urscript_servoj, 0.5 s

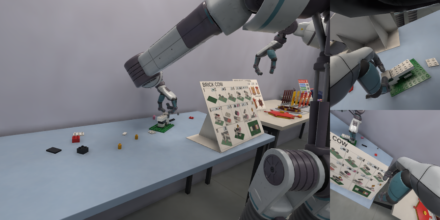R joints 84 56 -69 117 -104 79 -158, 593 -178 382, -17 -13 -98, 78 59 -22, 45, tips 21 26 153, 30 90 155, 5 91 154. L joints 51 42 -41 67 90 -97 -105, 642 363 79, 0 0 -100, 47 88 0, 7, tips 24 -38 133, 27 -76 134, 9 -55 92. Torso joints 557. Base. Camera -554 477 394, 97 -8 -24, -6 -99 9
servoj([1.4591, 0.9733, -1.1979, 2.0470, -1.8109, 1.3720, -2.7538]) # right
rq_move(160) # right
set_thumb([0.021, 0.026, 0.153]) # right
set_index([0.030, 0.090, 0.155]) # right
set_middle([0.005, 0.091, 0.154]) # right
servoj([0.8848, 0.7281, -0.7104, 1.1747, 1.5690, -1.7007, -1.8376]) # left
rq_move(240) # left
set_thumb([0.024, -0.038, 0.133]) # left
set_index([0.027, -0.076, 0.134]) # left
set_middle([0.009, -0.055, 0.092]) # left
set_torso([0.557])
set_base([0.000, 0.000, 0.0000])

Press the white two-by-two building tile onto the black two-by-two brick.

servoj([1.4631, 0.9672, -1.1977, 2.0412, -1.8113, 1.3753, -2.7544]) # right
rq_move(159) # right
set_middle([0.006, 0.091, 0.154]) # right
servoj([0.8861, 0.7107, -0.7168, 1.1297, 1.5543, -1.6885, -1.8727]) # left
rq_move(253) # left
set_thumb([0.024, -0.041, 0.131]) # left
set_index([0.027, -0.072, 0.134]) # left
set_middle([0.009, -0.054, 0.088]) # left
set_torso([0.556])
